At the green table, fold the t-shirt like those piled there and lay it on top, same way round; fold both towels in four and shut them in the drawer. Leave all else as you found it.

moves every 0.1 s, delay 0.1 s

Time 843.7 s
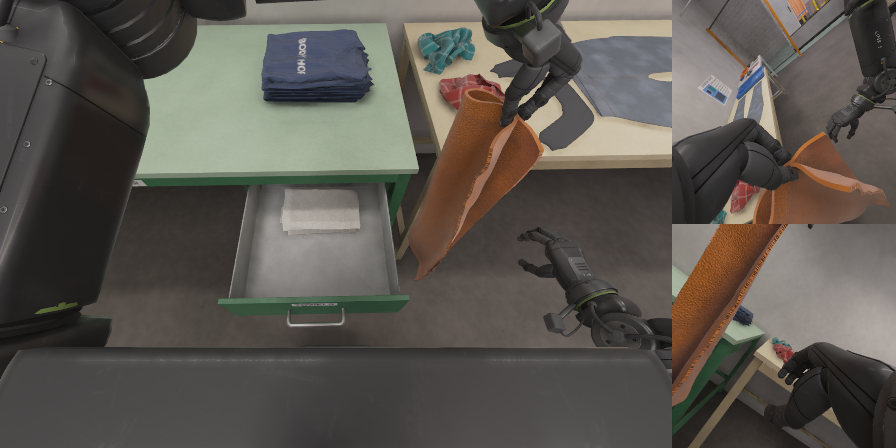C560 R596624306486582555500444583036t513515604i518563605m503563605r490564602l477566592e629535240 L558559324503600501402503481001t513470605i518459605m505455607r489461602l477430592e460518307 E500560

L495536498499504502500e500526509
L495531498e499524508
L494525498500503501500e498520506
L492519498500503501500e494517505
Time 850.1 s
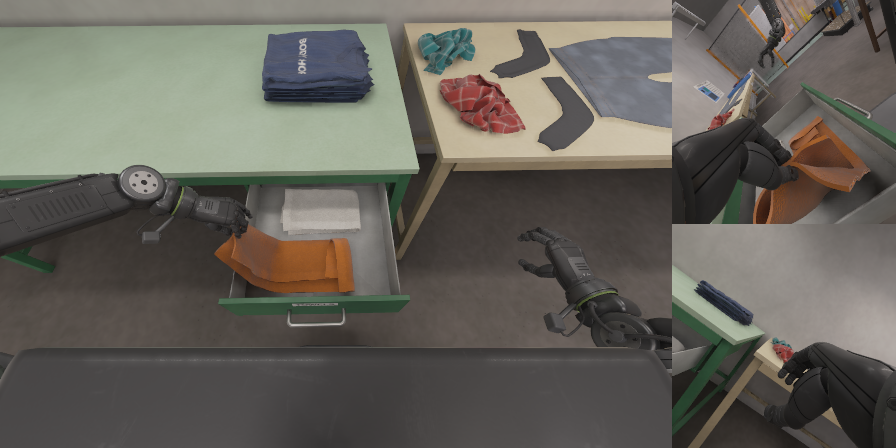C560 R597624306486582555500444583036t513515604i518563605m503563605r490564602l477566592e629536240 L444634321514599501401514494001t513470605i518458605m505455607r489461602l477430592e378562266 E500560

hold
hold
L501500500
hold
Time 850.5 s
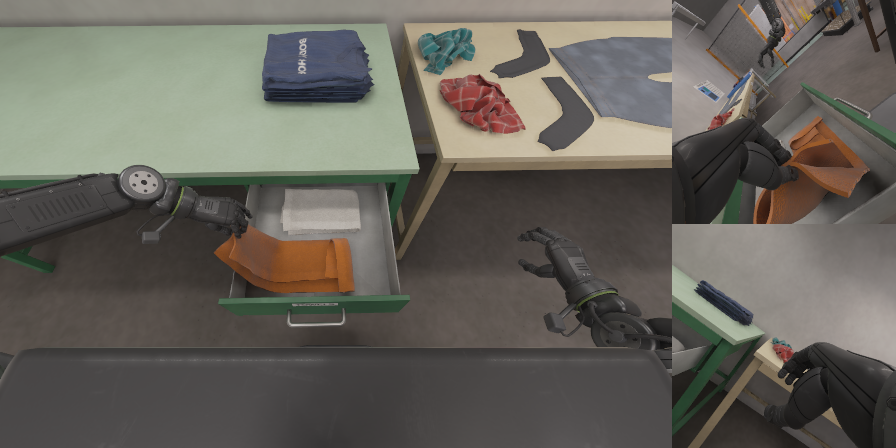C560 R597624306486582555500444583036t513515604i518563605m503563605r490564602l477566592e629536240 L444634321514599501401514494001t513470605i518458605m505455607r489461602l477430592e378562266 E500560

hold
hold
hold
hold
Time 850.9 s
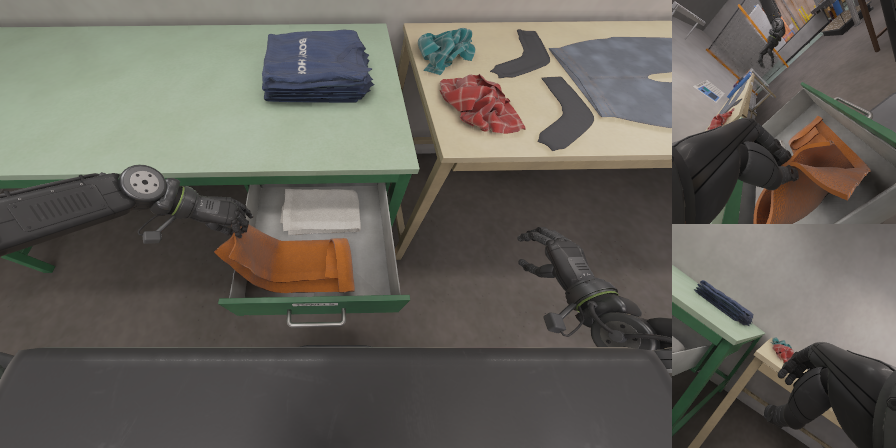C560 R597624306486582555500444583036t513515604i518563605m503563605r490564602l477566592e629536240 L444634321514599501401514494001t513470605i518458605m505455607r489461602l477430592e378562266 E500560

hold
hold
hold
hold
hold
